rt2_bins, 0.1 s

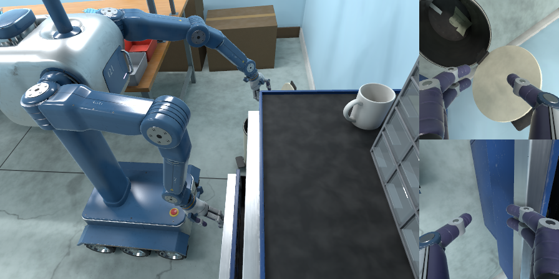R 467 -267 554, 44 -3 -90, 90 -7 44, 54, tips 0 -36 145, 12 34 147, -12 35 147. L 677 483 560, 44 17 -88, 48 79 39, 55, tips 0 37 146, 12 -36 147, -12 -36 147. Camera 612 -705 1510, -16 66 -74, 99 12 -10

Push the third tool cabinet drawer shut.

0 139 128 128 128 126 128 138 128 128 128 128 128 128 128 128 128 128 128 128 128 128 128 142 128 128 128 128 128 128 128 128 128
